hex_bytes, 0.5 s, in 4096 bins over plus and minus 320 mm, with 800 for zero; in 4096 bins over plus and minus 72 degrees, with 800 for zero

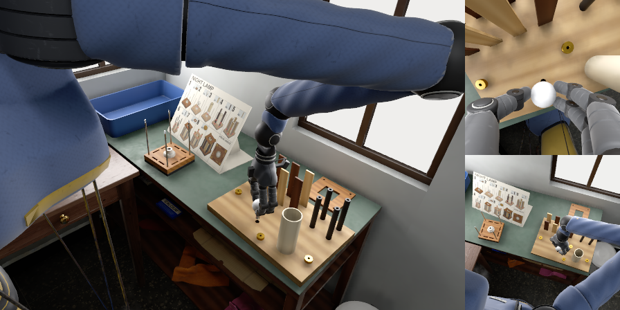R 124 744 823, 0 100 1, 32 1 -95, 36, tips 0 -30 177, 15 28 178, -15 29 178. Camera 1611, 3 56 83, 100 -5 0

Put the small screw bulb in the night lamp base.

7AF7557C38037FC760DDC80080A7FB8007F97FF800800800
